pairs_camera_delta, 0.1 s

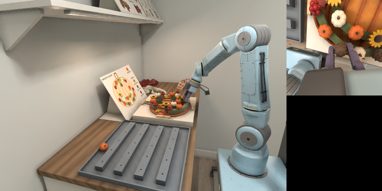R 255 23 1060, -39 89 26, -11 -32 94, 29. Base. Camera 1363, -4 -94 -34

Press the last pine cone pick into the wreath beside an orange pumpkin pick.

position x=+1 y=+7 z=+4 rotation rx=-0.3 ry=+0.3 rz=+1.2 grip=-29 | base forward=+0 left=+0 turn_left=+0.0
